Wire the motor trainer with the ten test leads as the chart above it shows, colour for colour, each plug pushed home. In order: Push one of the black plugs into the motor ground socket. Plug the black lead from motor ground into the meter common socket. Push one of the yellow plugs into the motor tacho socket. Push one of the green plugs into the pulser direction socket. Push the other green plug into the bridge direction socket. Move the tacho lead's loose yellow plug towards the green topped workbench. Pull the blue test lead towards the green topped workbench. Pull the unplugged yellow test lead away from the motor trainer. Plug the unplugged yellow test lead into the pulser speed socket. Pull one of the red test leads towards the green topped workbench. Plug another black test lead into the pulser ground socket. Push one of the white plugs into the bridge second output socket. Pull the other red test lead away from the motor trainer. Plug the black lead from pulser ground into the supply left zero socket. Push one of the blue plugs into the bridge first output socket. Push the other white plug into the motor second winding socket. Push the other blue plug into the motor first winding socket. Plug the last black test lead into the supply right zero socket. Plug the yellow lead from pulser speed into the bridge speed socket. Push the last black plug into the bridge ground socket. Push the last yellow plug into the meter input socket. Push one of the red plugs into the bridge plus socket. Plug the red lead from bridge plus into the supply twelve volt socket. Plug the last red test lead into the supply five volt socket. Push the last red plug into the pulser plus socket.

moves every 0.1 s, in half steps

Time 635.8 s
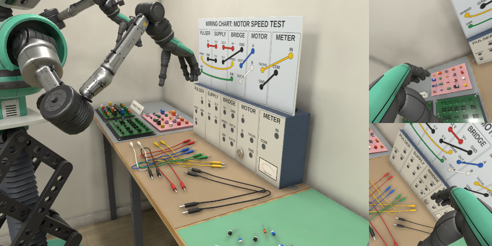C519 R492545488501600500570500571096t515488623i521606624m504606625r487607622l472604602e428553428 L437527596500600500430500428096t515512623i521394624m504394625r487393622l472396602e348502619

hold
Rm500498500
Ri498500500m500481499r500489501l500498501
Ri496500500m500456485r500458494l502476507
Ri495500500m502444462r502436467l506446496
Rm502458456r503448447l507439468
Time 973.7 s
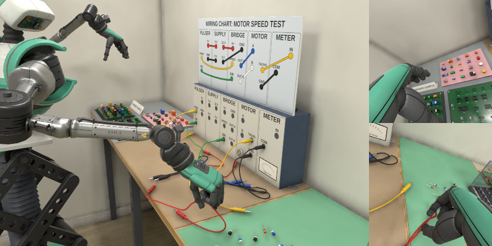C519 R512614421502599510599499484007t515531624i516563626m506543573r490541565l478539559e405550406 L417542621500600500430500428096t515512623i521394624m504394625r487393622l472396602e328533628

R482498550500452500500
R481500556502446501500
R480500558502444501500
R479498559500442500500
R480498560500442500500e509520505
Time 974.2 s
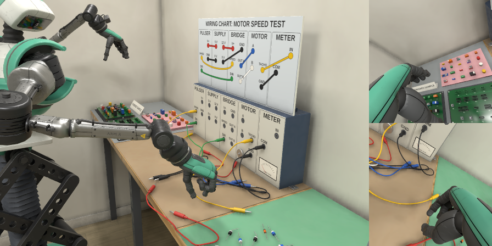C519 R507613434498599510595499530007t515531624i516563626m507544575r490541566l479539560e405551407 L417542621500600500430500428096t515512623i521394624m504394625r487393622l472396602e328533628

R480498560500442500500
R480498558502442501500
R480500558499442502500
R479498559499442502500
R480498560500442500500e536508510
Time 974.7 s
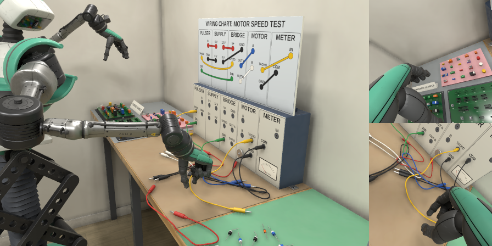C519 R502613448493600507572500569007t515531624i516563626m507544575r490541566l479539560e411554408 L417542620500600500430500428096t515512623i521394624m504394625r487393622l472396602e328533628

R479498559502442501500e539508512
R479500559500442500500e543508514
R480498558500442500500
R479498559499442502500
R479498559499442502500
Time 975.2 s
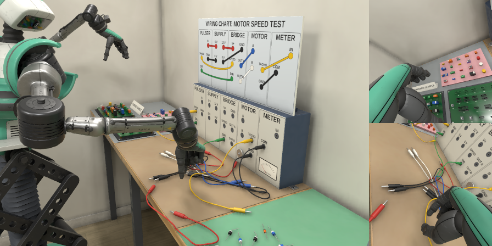C519 R496613465490600502524500597007t515531624i516563626m507544575r490541566l479539560e422554412 L417542621500600500430500428096t515512623i521394624m504394625r487393622l472396602e328533628

R479500559500442500500
R479500559500442500500
R479498559500444500500
R481498556499446502500
R481498551501450503500
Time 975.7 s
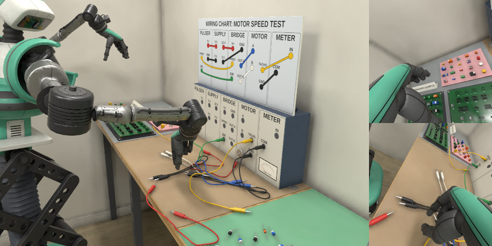C519 R491613480491600496473501596007t515531624i516563626m507544575r490541566l479539560e436549418 L417542621500600500430500428096t515512623i521394624m504394625r487393622l472396602e328533628

R483498548502456501500
R484502542500464500500
R485520533500480500500e533472522
R490534524
R493530512
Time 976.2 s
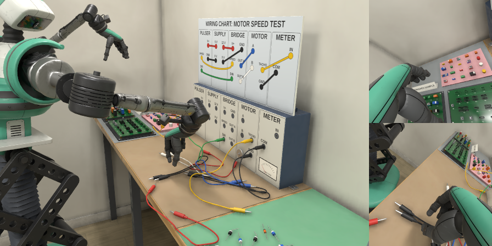C519 R488615489492599494450501587007t515531624i516563626m507544575r490541566l479539560e446543425 L417542621500600500430500428096t515512623i521394624m504394625r487393622l472396602e328533628

hold
hold
R500498500
hold
R500500500500498500500
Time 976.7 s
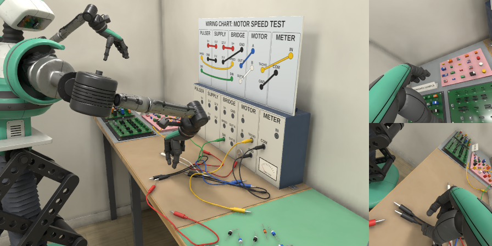C519 R487618490492599494450501587007t515531624i516563626m507544575r490541566l479539560e446543425 L417542621500600500430500428096t515512623i521394624m504394625r487393622l472396602e328533628

R492500493t500497500i499502500
R475504483
R457506470t500498500
R445508460
R441510455500498500500
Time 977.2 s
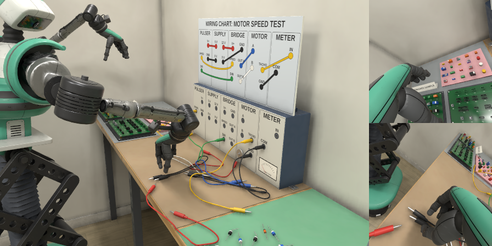C519 R480619485492600494450501586011t515528624i515565626m507544575r490541566l479539560e439545420 L417542621500600500430500428096t515512623i521394624m504394625r487393622l472396602e328533628

R441510455e440518464
R452516464
R467526478
R482532487
R494528494
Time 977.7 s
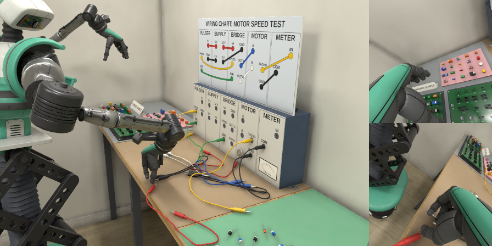C519 R469625477492599494449501586011t515528624i515565626m507544575r490541566l479539560e429547414 L417542621500600500430500428096t515512623i521394624m504394625r487393622l472396602e328532628

R500520500
hold
hold
Ri500501500
hold
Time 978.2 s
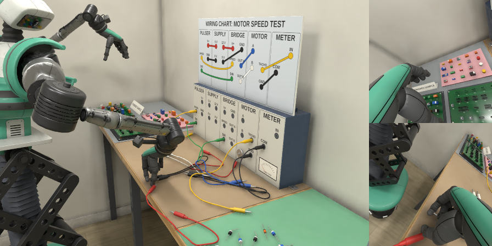C519 R469627477492599494449501586011t515528624i515565626m507544575r490541566l479539560e430547414 L417542621500600500430500428096t515512623i521394624m504394625r487393622l472396602e328532628

R500500500
R500502500
hold
hold
R500500500
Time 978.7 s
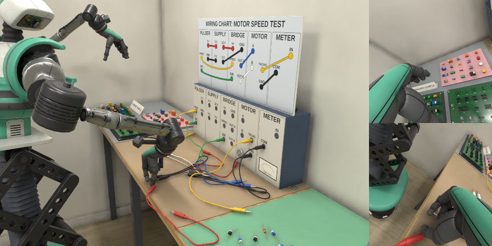C519 R469627477492599494449501586011t515528624i515564625m507544575r490541566l479539560e430547414 L417542621500600500430500428096t515512623i521394624m504394625r487393622l472396602e328532628

R502498501i500501500
R507498504
R514498508
R517498510
R517500510
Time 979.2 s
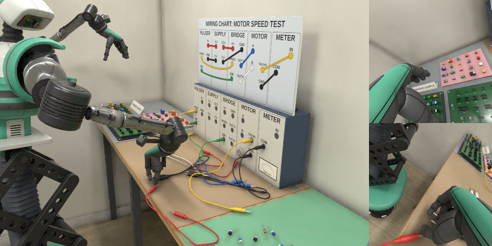C519 R472627479492599494449501586011t515528624i515565625m507544575r490541566l479539560e432546415 L417542621500600500430500428096t515512623i521394624m504394625r487393622l472396602e328532628

R509500512
R500500516
R496498519
R496500519
R503500514
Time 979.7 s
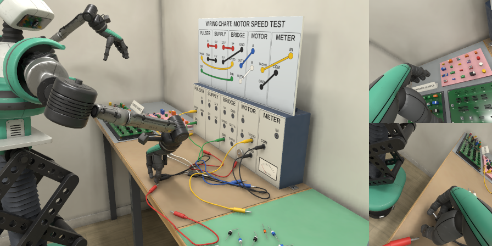C519 R472627483492599494449501586011t515528624i515565625m507544575r490541566l479539560e435546417 L417542621500600500430500428096t515512623i521394624m504394625r487393622l472396602e328532628

R512500507
R519498504
R519500507
R518500509
R517500510
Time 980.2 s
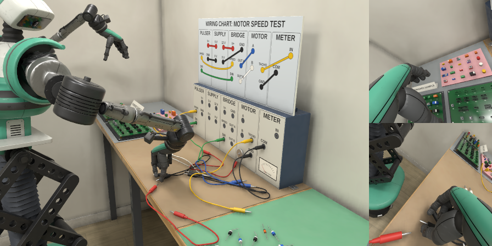C519 R476627485492599494449501586011t515528624i515565625m507544575r490541566l479539560e439545420 L417542621500600500430500428096t515512623i521394624m504394625r487393622l472396602e328532628

R517500510
R517500510
R517498510
R515498509
R510500506
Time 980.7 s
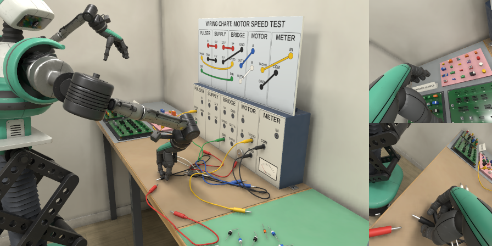C519 R481627487492599494449501586011t515528624i515565625m507544575r490541566l479539560e444544423 L417542621500600500430500428096t515512623i521394624m504394625r487393622l472396602e328532628

hold
hold
hold
Rt500501500i500499500
Rt501507498i501493498m500500498r500500499l500500499
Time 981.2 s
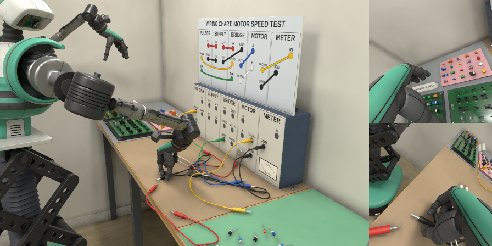C519 R481627487492599494449501586010t515529624i515565625m507544575r490541566l479539560e444543424 L417542621500600500430500428096t515512623i521394624m504394625r487393622l472396602e328532628

Rt501513497i502487497m500500497r500500497l500500497
Rt501516495i502485495m500500497
R500498500m500500497r500500497l501500497
Ri501490497m500500497r500500497l501501497
Rt501509497m500500497
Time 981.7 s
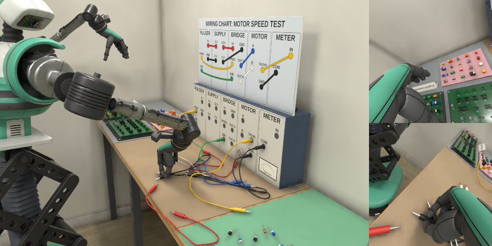C519 R481627487492599494449501586000t516536622i516557624m507544570r490541561l479540555e444543424 L417542621500600500430500428096t515512623i521394624m504394625r487393622l472396602e328532628

R500498500t501508498i502492497m500500497r500500497l500500498
R500494500t501506499i501494498m500500497l500500498
R500488500t500503500i500497499m500500497r500501497l500500498
R500474500t500502500i499499500m500500497l500501498
R500458500t500501500i499500500l500501499
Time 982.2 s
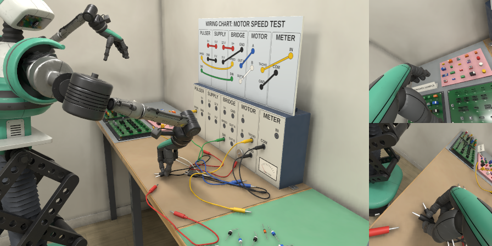C519 R481623487492599494449501586001t515535624i516558624m507544565r490541558l479540552e443544423 L417542621500600500430500428096t515512623i521394624m504394625r487393622l472396602e328532628

R511448504502502501500t500499500i500501500m500500501r499501501l500501501
R526448511t500501500i500499500m500500503r499500503l500500502
R531470514t500500501i500499500m500500504l500499503
R524506510499502502500t499496501i499504501m500498505r500497504l501498506
R511524504m500498505r501497504
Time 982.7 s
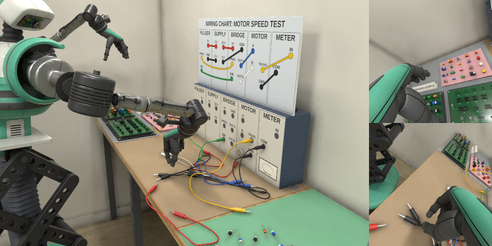C519 R486616490491599495450500587002t515534624i516559625m507543569r490541561l478540556e445543425 L417542621500600500430500428096t515512623i521394624m504394625r487393622l472396602e328532628

R504516500t500496500r501498503
Rm499500502r500500502
Ri500501500m499501501l500500501
Ri500501500
R491502492500498500500t500494500i500507500m500501501r500501501
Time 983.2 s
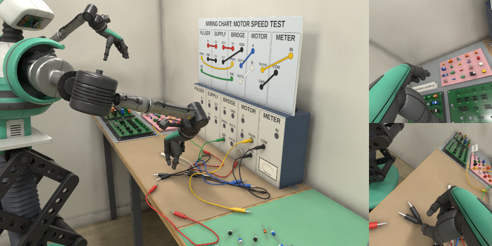C519 R487618490491599495450500587007t515531624i515563625m506543573r490539565l479539560e446542426 L417542621500600500430500428096t515512623i521394624m504394625r487393622l472396602e328532628

R478508482500494500500r500501501
R465512472500492500500r500501501
R459514466500492500500
R466520471500494500500t500499500
R478528482
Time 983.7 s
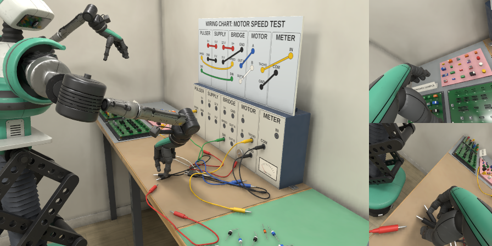C519 R479622483492599494445500584016t515525624i515569625m506543574r490540566l479539560e440544421 L417542620500600500430500428096t515512623i521394624m504394625r487393622l472396602e328532628

R491530492
R497524498
R502514504
R507506511
R510502518
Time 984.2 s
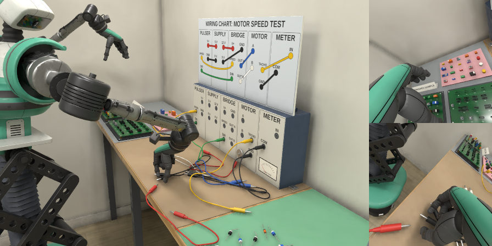C519 R479627484491599494445500584017t515525624i515569625m506543574r490540566l479539560e442543422 L417542621500600500430500428096t515512623i521394624m504394625r487393622l472396602e328532628

R512500519
R512498519
R510498518
R510500518
R510500518
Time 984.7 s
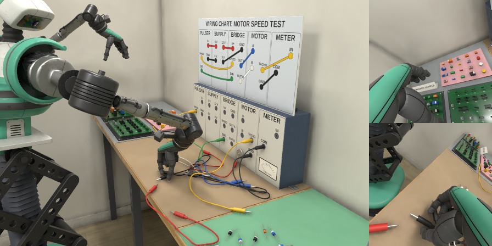C519 R482627488491599494445500584017t515525624i515569625m506543574r490540566l479539560e446542426 L417542621500600500430500428096t515512623i521394624m504394625r487393622l472396602e328532628

R512500514
R512498507
R508490502
R504476500
R512468503
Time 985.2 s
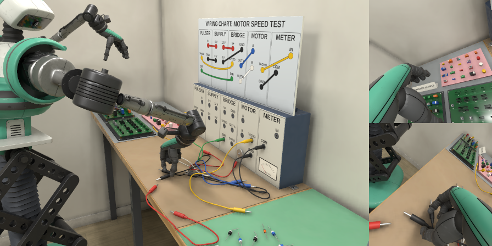C519 R484624490491599494445500584017t515525624i515569625m506543574r490540566l479539560e448542427 L417542621500600500430500428096t515512623i521394624m504394625r487393622l472396602e328532628

R525468508
R524478510
hold
hold
hold
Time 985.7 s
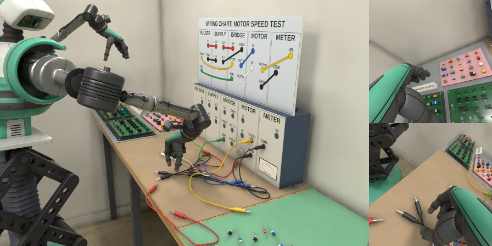C519 R488620492491599494445500584017t515525624i515569625m506543574r490540566l479539560e449541429 L418542621500600500430500428096t515512623i521394624m504394625r487393622l472396602e328532628

hold
hold
R501500498
hold
hold
hold
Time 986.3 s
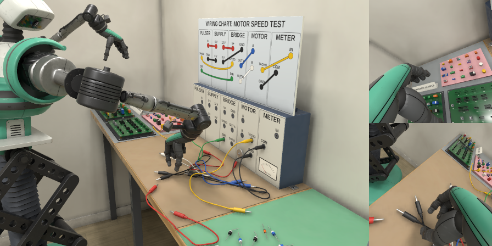C519 R488620491491599494445500584017t515525624i515569625m506543574r490540566l479539560e449541429 L417542621500600500430500428096t515512623i521394624m504394625r487393622l472396602e328532628

R487504487500502500500t500504500i499496500
R476510478500504500500t500505500
R476520478t500505500i500495500
R485528486501502498500t500501500i500498500
R493530496t500506498i501492498m500500499r500500499l500500499
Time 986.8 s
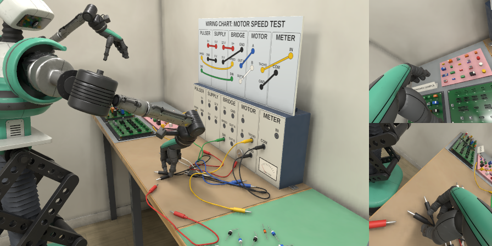C519 R484625487492600495447500585010t515529624i515565625m506543574r490540566l479539560e446542425 L417542620500600500430500428096t515512623i521394624m504394625r487393622l472396602e328532628

R498522499t500501500i500498500m500500501r500500501
R500512500t501507498i501493498m500500499r500500499
Rt501511497i502490497m500500497r500500497l501500497
Rt501514496i502486495r500500497
Rt500508498i501491497m500500497r500500497
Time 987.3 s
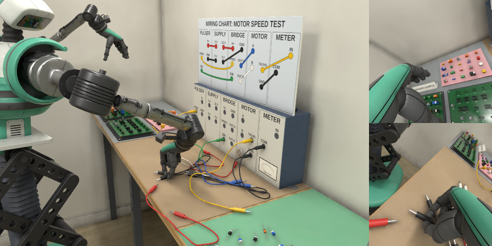C519 R484627487492600495447500585000t515536623i516558624m506543571r490540563l479539557e447542426 L417542621500600500430500428096t515512623i521394624m504394625r487393622l472396602e328532628

Rm500500497r500500497l501501497
R500498500t501505499i501495499m500500497
R500494500m500500497r500500497
Rm500500497r500501497l500500498
Rm500500497l500500498
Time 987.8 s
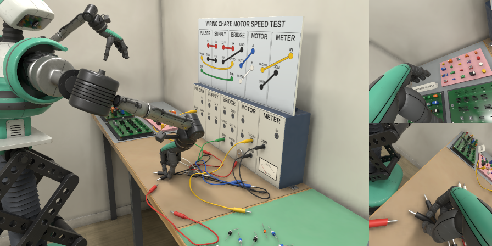C519 R484627487492600495447500585000t515535623i516558624m507544566r491540559l479540553e446542426 L417542621500600500430500428096t515512623i521394624m504394625r487393622l472396602e328532628

Rm500500497r500501498
Rl500501499
Rm500501498r499501499l500501499
hold
Rr499501499l500501499
Ri500495499r500502499
hold
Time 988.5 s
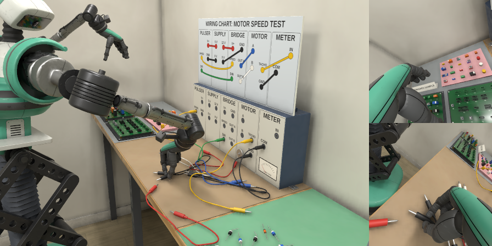C519 R484627487492600495447500585001t515535623i516558625m507545563r490542556l478542551e446542426 L417542621500600500430500428096t515512623i521394624m504394625r487393622l472396602e328532628

hold
hold
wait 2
R500498500t501508498i502491497
R500496500
Rt501509498i502490497
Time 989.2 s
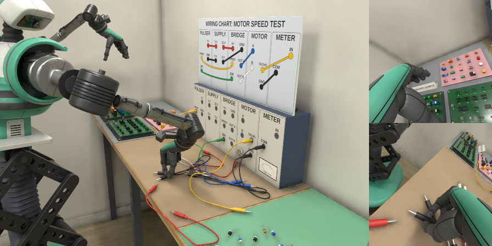C519 R484626487492600495447500585000t516536623i517558625m507545563r490543556l478542551e446542426 L417542621500600500430500428096t515512623i521394624m504394625r487393622l472396602e328532628

R499496502
R499494502
R500490500t501510497
R500486500
R500480500499502502500
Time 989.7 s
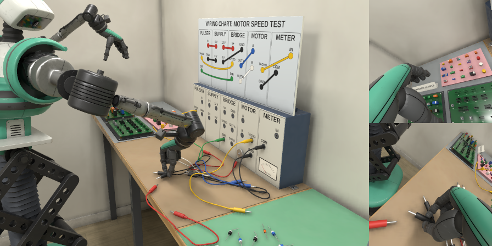C519 R484625487492600495447500585000t515536624i517557625m507545563r490543556l478542551e446542425 L417542621500600500430500428096t515512623i521394624m504394625r487393622l472396602e328532628

R496470502497508505500
R490460506494514510500
R486452508493518512500
R486448512495522513500
R486450520496524511500
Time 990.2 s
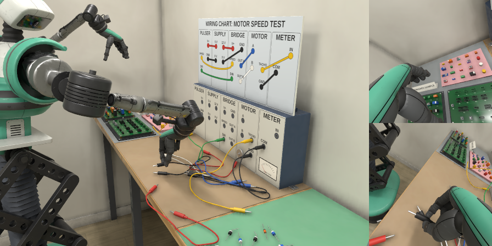C519 R482616489485598492456500590000t515536624i517557625m507545563r490543556l478542551e443542422 L417542621500600500430500428096t515512623i521394624m504394625r487393622l472396602e328532628

R486452527497524510500
R488454532498522508500
R488456532499522506500
R488456532499524506500
R488454532499524506500
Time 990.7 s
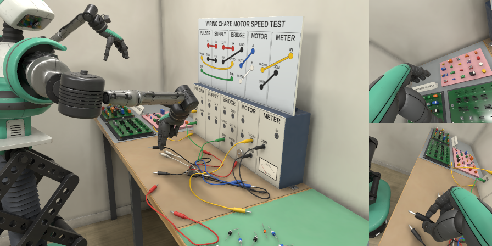C519 R478604496476597494475500597000t515536624i517557625m507545563r490543556l478542551e440542420 L417542621500600500430500428096t515512623i521394624m504394625r487393622l472396602e328532628

R488454532500524504500
R488456532500524504500t503510497i501490496
R488458535500524504500
R491460539500526504500
R490464540500526504500
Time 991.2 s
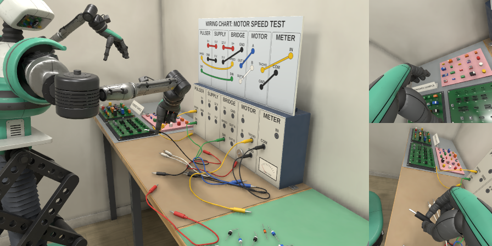C519 R475593505471596499497500600000t516536624i516557625m507545563r490543556l478542551e439542419 L417542621500600500430500428096t515512623i521394624m504394625r487393622l472396602e328532628

R491466543501526503500
R491470546499526502500
R490472548499526502500
R490472548502526501500
R491472546502526501500
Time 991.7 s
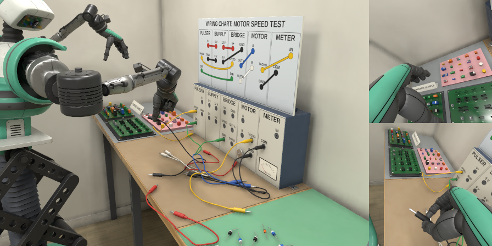C519 R473584518469595507522500598000t517536624i516557625m507545563r490543556l478542551e440540420 L417542621500600500430500428096t515512623i521394624m504394625r487393622l472396602e328532628

R491472546502526501500
R491472546502528501500t500511496i501491497
R490472548502528501500
R492474549499528502500
R495480548499532502500
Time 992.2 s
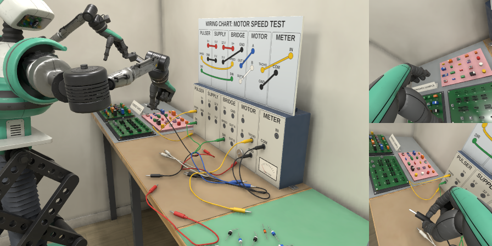C519 R471577530470594514545500590000t516536624i516557625m507545563r490543556l478542551e444539424 L417542621500600500430500428096t515512623i521394624m504394625r487393622l472396602e328532628

R498486546500536500500
R502494539500538500500
R505500535500540500500
R509506531500540500500
R509510531499540497500
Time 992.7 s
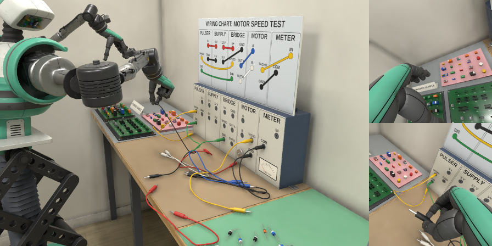C519 R472576541476594523571501570000t516536624i516557625m507545563r490543556l478542551e450537429 L417542621500600500430500428096t515512623i521394624m504394625r487393622l472396602e328532628

R510510529499538497500
R509510528501538498500
R509510528500540500500
R510512529498540499500
R510510529498538499500
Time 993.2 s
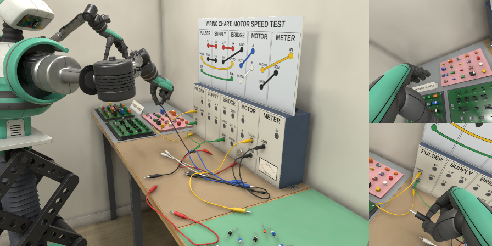C519 R475579548486595529591500542000t515536624i516557625m507545563r490543556l478542551e457536439 L417542621500600500430500428096t515512623i521394624m504394625r487393622l472396602e328532628

R510510529498538499500e532490559
R510510529501540498500
R510510529501540498500
R510512527500538500500
R510512527499538502500
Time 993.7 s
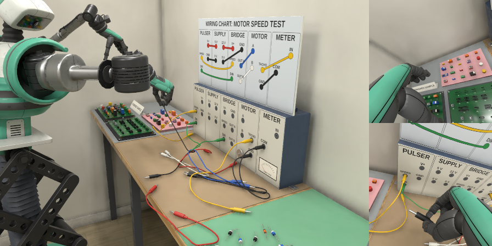C519 R478582556497595532600500510000t515536624i516557625m507545563r490543556l478542551e464535454 L417542621500600500430500428096t515512623i521394624m504394625r487393622l472396602e328532628

R512514523499538506500
R514514523499538506500
R515516518499538509500
R515518518500536512500e509498552
R516516516500536512500e506496548
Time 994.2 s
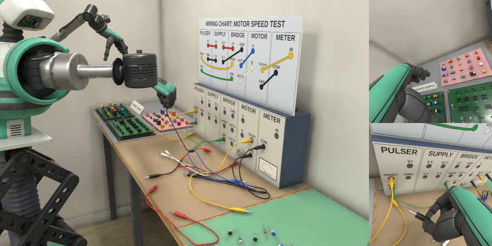C519 R482586561500595531597507476000t515536624i516557625m507545563r490543556l478542551e468535468 L417542621500600500430500428096t515512623i521394624m504394625r487393622l472396602e328533628

R516514516501536510500
R514516515501536510500
R514518515500536512500
R517518515500536512500
R519518516503536511500
